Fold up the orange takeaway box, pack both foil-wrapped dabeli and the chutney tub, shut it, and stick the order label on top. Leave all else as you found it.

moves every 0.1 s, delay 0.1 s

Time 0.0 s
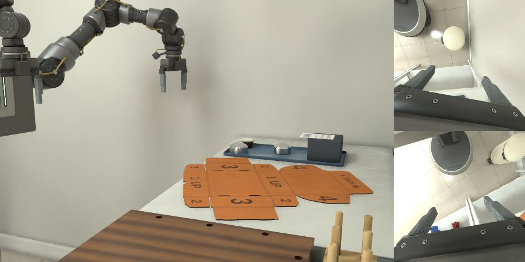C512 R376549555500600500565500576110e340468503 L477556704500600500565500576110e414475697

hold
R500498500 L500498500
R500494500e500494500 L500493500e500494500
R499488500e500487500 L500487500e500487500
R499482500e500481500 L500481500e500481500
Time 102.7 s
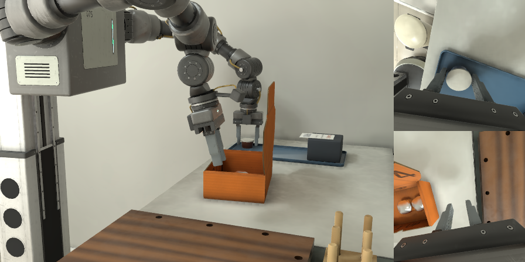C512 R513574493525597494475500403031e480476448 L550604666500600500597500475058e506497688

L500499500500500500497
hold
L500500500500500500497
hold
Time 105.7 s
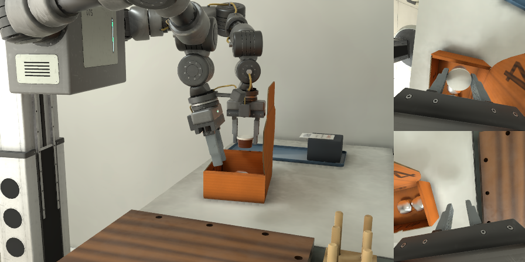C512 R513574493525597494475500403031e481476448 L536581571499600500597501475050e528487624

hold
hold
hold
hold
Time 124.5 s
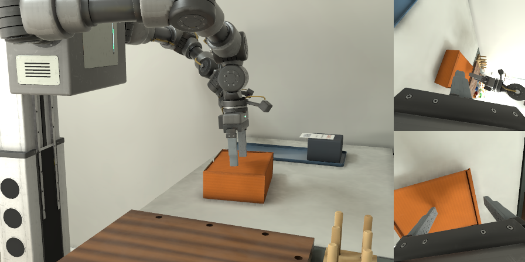C512 R530580529511599493472496404110e496481485 L543569607536547419497414449000e483504707

R521488479500499489500 L535509536487489498500
R513494488500499493500 L536512536487490498500
L535514536487490499500e507518492
L534515535487490499500
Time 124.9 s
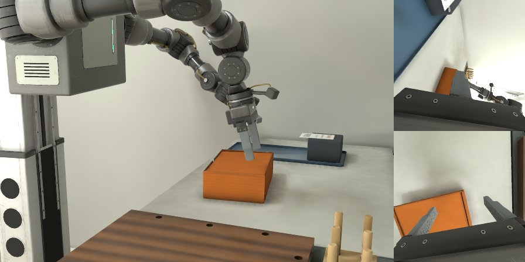C512 R537576522525597493474500404110e495479480 L558573623549530418502406466000e483511706

L535515535488490498500
L535516534488490498500
L536515532488489498500
R500500499 L534515530488490499500
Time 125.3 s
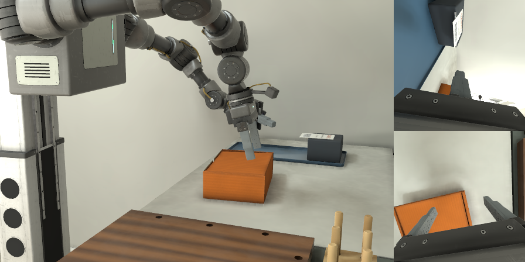C512 R537576522525597493474500404110e495479480 L573580638561514422503401484000e487525698

L530513527489491499500
R500500500 L517508517493494499500
L506503506
hold
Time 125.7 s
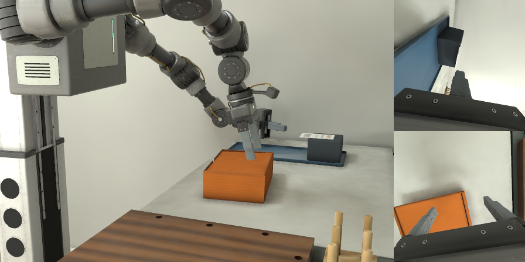C512 R537576522525597493474500404110e495479480 L583584648568504427503400497000e488537691

hold
L501500498
hold
R500500500500500500460 L505502494500500500526
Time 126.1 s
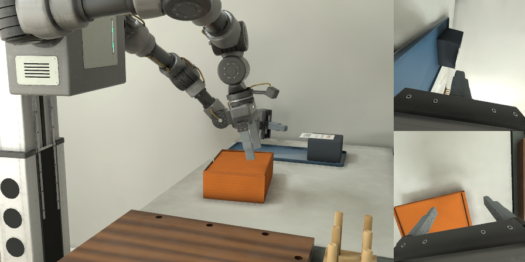C512 R537576522525597493474500404110e495479480 L583584648568504427502400498000e488538690

R499500499500500500460 L512506486
R500500499500500500460 L517508481
R500500499500500500460 L518507481
R500500500500500500460 L515504485
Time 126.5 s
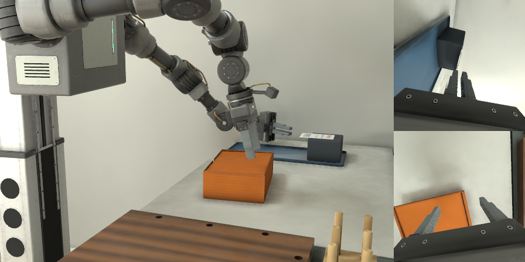C512 R537576522525597493474500404078e495479480 L589587642568503427502400498023e492542682

R500500500500500500460 L510502489
R500500501 L507500492500499500500
L506500493
L506500493
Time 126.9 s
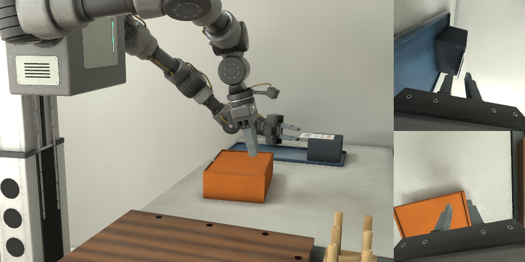C512 R537576522525597493474500403031e495479480 L593587637569503428502400498026e495544678

L507500492
R499500499 L507500492
L506500494
L504500495
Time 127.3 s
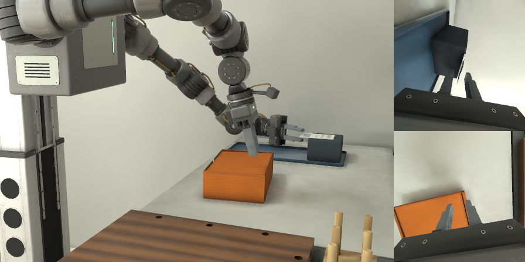C512 R537576522525597493474500404031e495479480 L596588634569503428502400498026e497545675

R500499500 L502500498
hold
hold
hold
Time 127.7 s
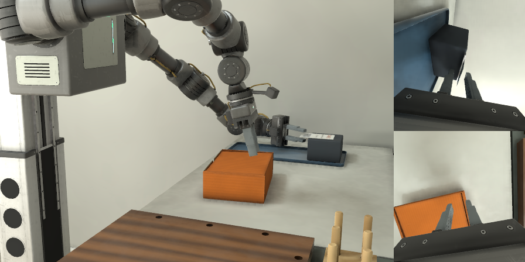C512 R537576522525597493474500404031e495479480 L597588633569503428503400498026e497545674

L500500500500500500495
hold
hold
L500500500500500500495
hold
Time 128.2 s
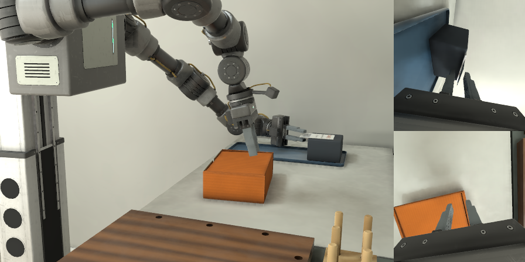C512 R537576522525597493474500404031e495479480 L597588633569503428503400498021e497545674

L500499500500500500495
hold
L500500500500500500497
hold
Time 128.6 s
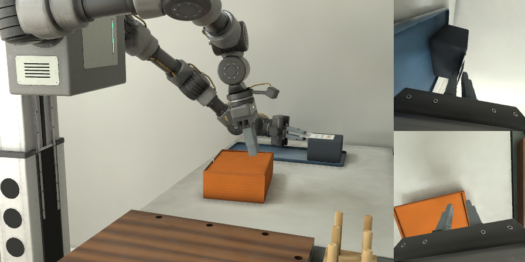C512 R537576522525597493474500404031e495479480 L597588633569503428503400498006e497545673

L499500500500500500497
hold
hold
R501500501
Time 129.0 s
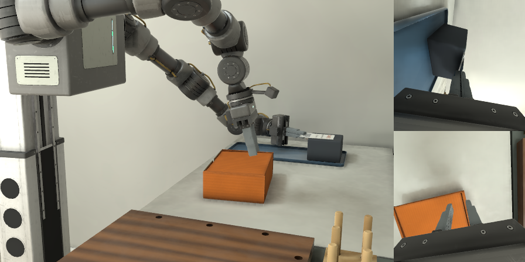C512 R537575522525597493474500404031e495479480 L597587633569503428502400498000e497545673

R500500501
hold
hold
hold
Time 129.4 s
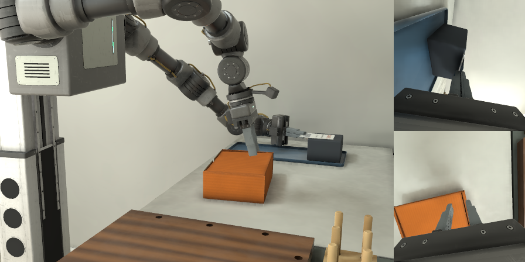C512 R537576522525597493474500404031e495479480 L597587633569502428502400499000e497545673

L500497500
L499491501
L499485501
L499483500
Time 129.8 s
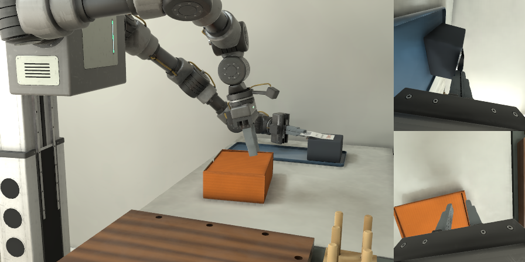C512 R537576522525597493474500404031e495479480 L597584633569503428503400498000e497541678

L500479499
R500500499 L499477498e502476516
L492476491
L484478482501500500500
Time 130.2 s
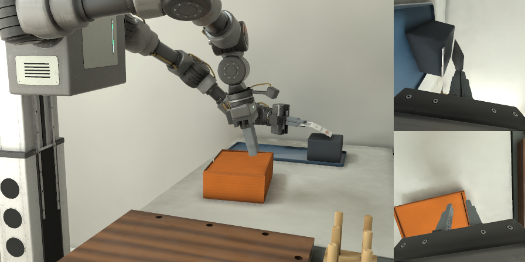C512 R537576522525597493474500404031e495479480 L596574632569503428503400498000e497531686

L473486472501499501500
L465494464501499501500
L462499460501499501500
L462499459
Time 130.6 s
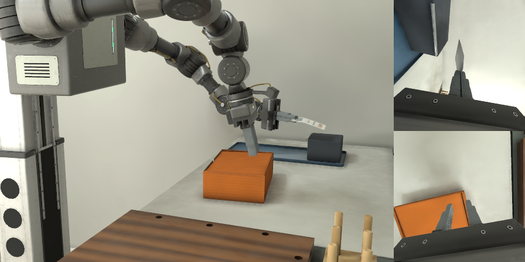C512 R537576522525597493474500404031e495479480 L582570617571506429504400496000e494525693

L463499459500499501500e499502500
L463499460501498501500e501504497
L462500461e501509494
L462501460500499500500e502515490
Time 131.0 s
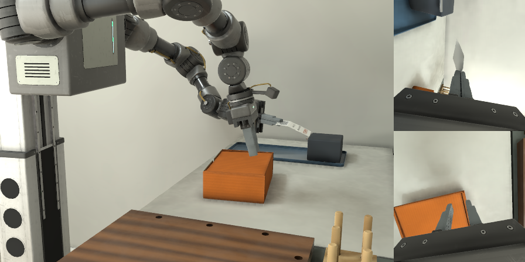C512 R537576522525597493474500404031e495479480 L568570602572508431506400495000e493526693

L463501460500499501500
L463502459501499501500
L463504459501499501500
L463504459501498501500e502532473
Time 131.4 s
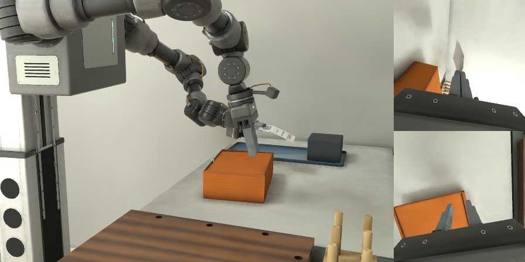C512 R537576522525597493474500404031e495479480 L549571583573510433507400494000e494537685

L462504460e500535468
L462505460500499500500e496538465
L463505460500498500500e491541461
L464504461501498501500
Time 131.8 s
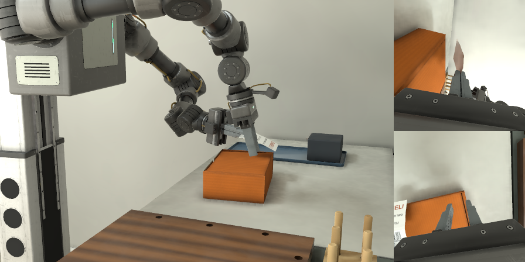C512 R537576522525597493474500404031e495479480 L533573565575511435508401493000e492553670

L467504465
L472503471500499500500
L485502484500499500500
L495501495
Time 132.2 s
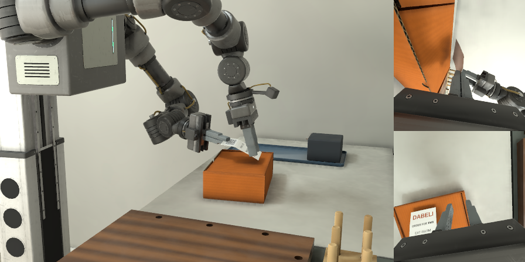C512 R537576522525597493474500404031e495479480 L521575554576512436510401492000e487564658

hold
hold
hold
hold
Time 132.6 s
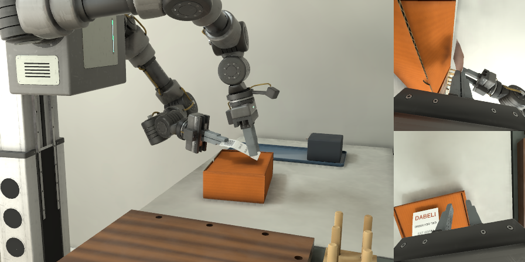C512 R537576522525597493474500404031e495479480 L521575553576512436510401492000e486566656

R502501511 L500504500
R505502524 L500509500
R506502534e505501533 L500512501
R507503540 L500512501
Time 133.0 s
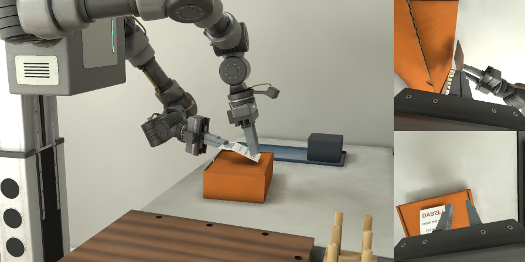C512 R539576531525597493474500404031e497480488 L521578553576512436509401492000e485566656

R507506541 L500511500e501500499
R507510537 L500511500e501499498
R505515525 L500510499
R503519514 L500510499
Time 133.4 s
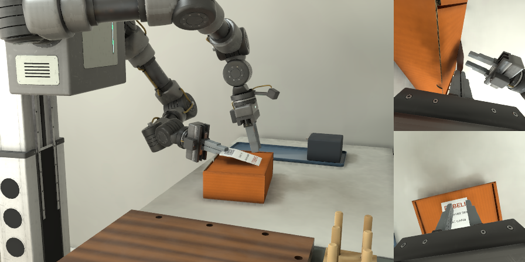C512 R542581546525597493474500404031e498485505 L521583553576512436509401492000e485567656

R501517505 L499507499
R500513501
R500509500
R500507501 L500499501
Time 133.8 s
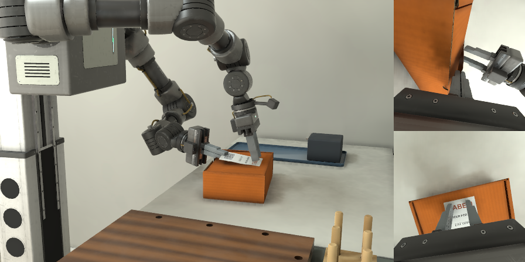C512 R542586548525597493474500404031e498489507 L521585553576512436510401492000e484567655

R500507500
R500506500
hold
hold
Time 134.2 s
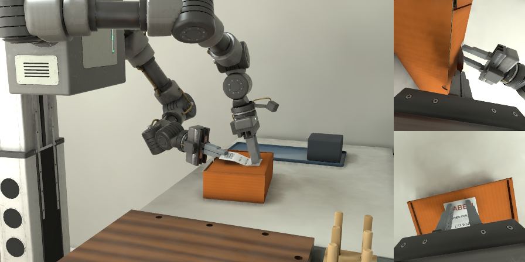C512 R542588548525597493474500404030e498491507 L521584553576512436510401493000e484567656

L500500500501500500513
L500498500
L500497500
L499497501
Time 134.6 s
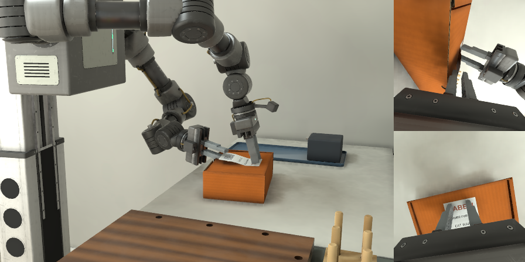C512 R542588548525597493474500404031e498491507 L521584553576512436510401492014e485567656

L498498502
L496500504
R500505499 L490500508
L485499513
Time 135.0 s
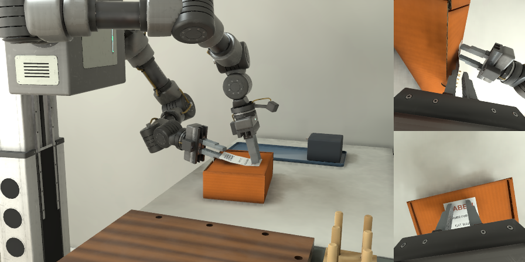C512 R542588548525597493474500404031e498491507 L519583555576512436509401492014e484567657

L482499516e478506517
L481501515
L484509508500500501500
L488518498501500502500
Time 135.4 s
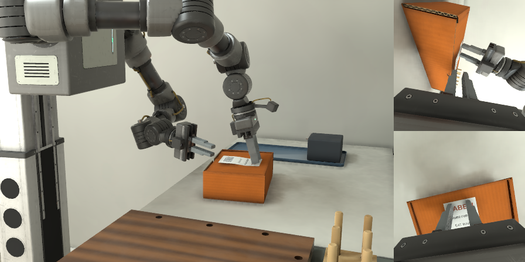C512 R542588548525596493474500404031e498491507 L510584561576513436510401492014e474570663

L492523490502500502500
L497524487502500502500
R495505500 L504519490502500502500
R489505501 L508512494
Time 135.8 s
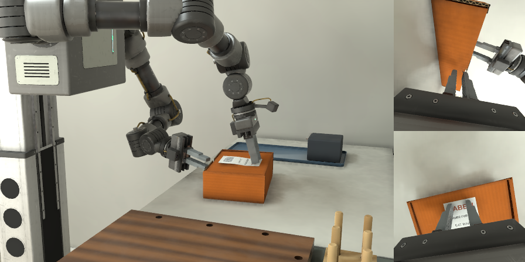C512 R542588548526596493474500404031e498491507 L509594557576517437513401489014e472573659

R483506504 L506506497
R479506506 L503503499
R475506507
R474506507
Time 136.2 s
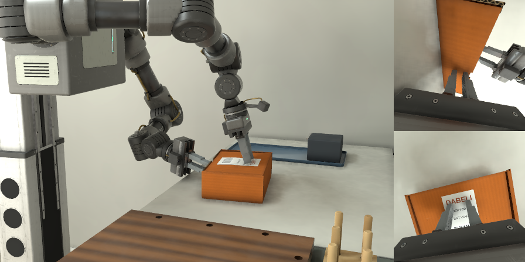C512 R535588550527596493473500404031e498490506 L510595556575517437513401489014e472573658

R473506507
R473505507
R475505507
R478505506
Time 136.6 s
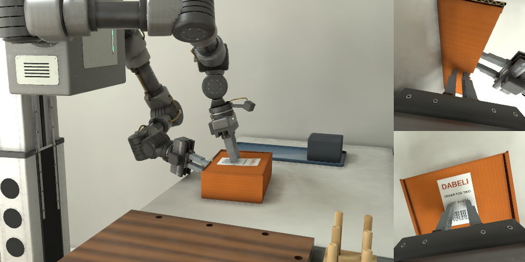C512 R527588552527596493473500404031e498490506 L510595556575517437513401489014e472573658

R486505504
R492505503
hold
hold
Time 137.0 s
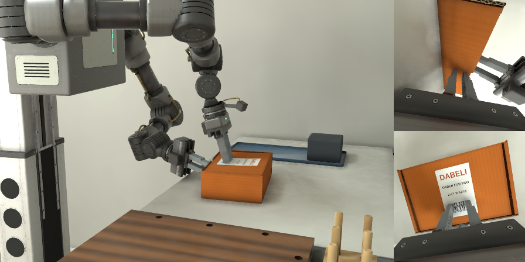C512 R522588553527596493474500404031e498491506 L510595557575517437513402489013e472573658

R497490500500499502520 L499496512500506501537
R496475496e499477493 L496491527500511501500e518471542
R496467483 L500484539502511502500e521458552
R491470469 L508478544503509502500e519450554
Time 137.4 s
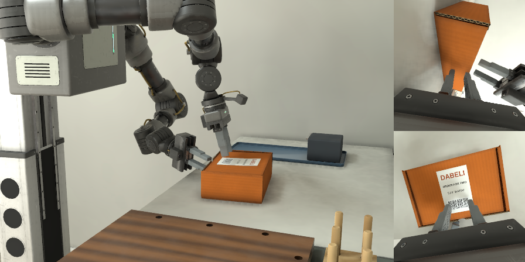C512 R521582552525597493474500403048e498486505 L509593564569519430513402487030e476567667

R488475457 L513475544504508503500e516442554
R488480453 L514475542504507503500e510440550
R489481452 L515475544504507503500e503436547
R488482455 L514476543503507503500e496437543
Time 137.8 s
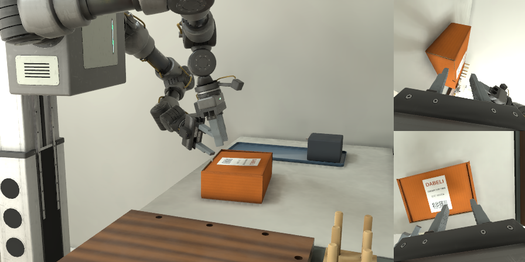C512 R516570531525597493474500403051e495474483 L515581586558526423516404479050e483536695

R489483461 L512478539503506503500e490444535
R491486469 L509483531503505502500e487456526
R495492481 L506490518
hold
